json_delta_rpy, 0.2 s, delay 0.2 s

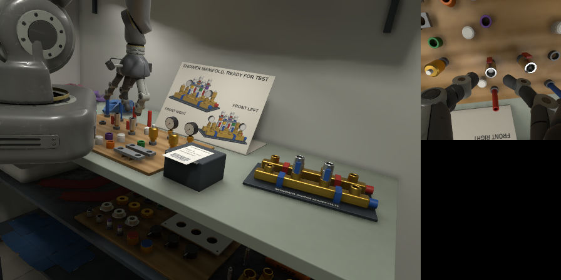R 280 452 109, -1 1 -100, -45 89 1, 41, tips 0 -33 176, 30 124 157, 0 31 178, -30 124 157. Camera 172 -561 330, 36 88 -30, 93 -34 12

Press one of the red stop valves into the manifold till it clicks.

{"arm": {"position": {"x": -0.6, "y": 0.3, "z": -0.4}, "rotation": {"roll": 0.2, "pitch": -0.2, "yaw": 0.4}}}
